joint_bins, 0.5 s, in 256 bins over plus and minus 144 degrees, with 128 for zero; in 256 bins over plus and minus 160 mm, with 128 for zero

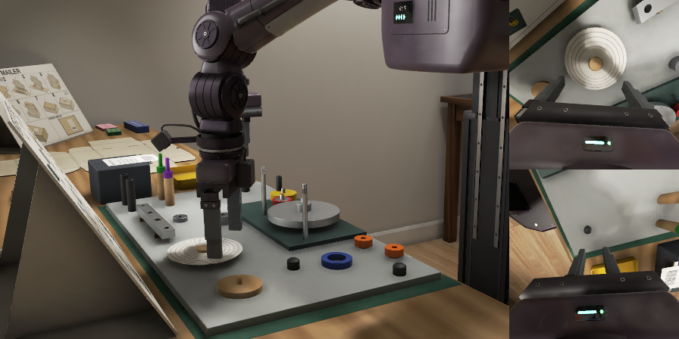R joints 108 60 -125 120 -69 -1 67, 394 -262 93, 0 0 -100, 98 -18 0, 32. L joints 96 14 -124 71 -61 16 114, 562 104 47, 0 0 -100, -59 -81 0, 110. Torso joints 697. Base. Camera 862 902 342, -39 -89 -23, -91 41 -3

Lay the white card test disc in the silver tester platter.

128 128 128 128 128 128 128 74 126 127 128 126 129 128 127 254 128 128 128 128
